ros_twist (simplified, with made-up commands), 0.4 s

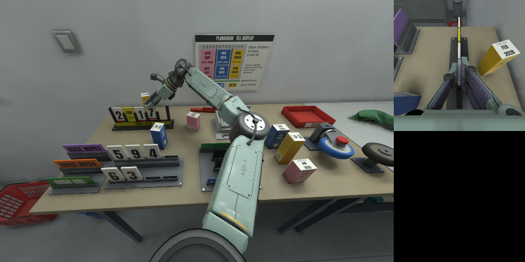R 820 242 125, -5 75 -65, 100 6 0, 5. Base. Camera 241 1 453, 76 1 -65, 1 -100 0

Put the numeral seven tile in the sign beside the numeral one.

twist: {linear: {x: 0.000, y: 0.000, z: -0.021}, angular: {x: 0.00, y: 0.00, z: 0.00}}
gripper: {position: 0.000}
cmd_vel: {linear: {x: 0.000, y: 0.000}, angular: {z: 0.000}}
